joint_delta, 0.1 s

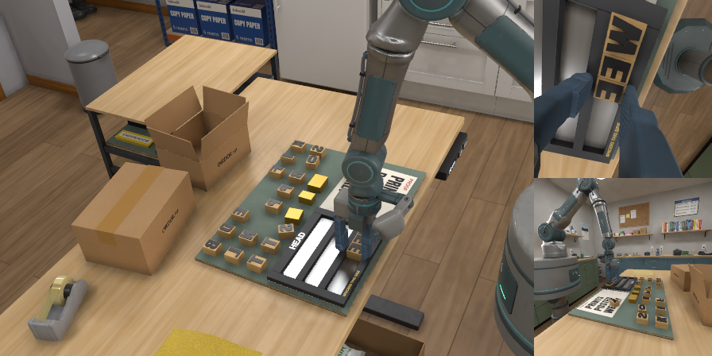R joints 8 43 126 0 10 -80, 446 -58 38, 1 0 -100, -95 30 -1, 40. Torso joints 253. Base. Camera 362 856 982, 23 -75 -62, -97 -21 -10

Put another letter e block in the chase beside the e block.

R500483507500510500500 B500500500
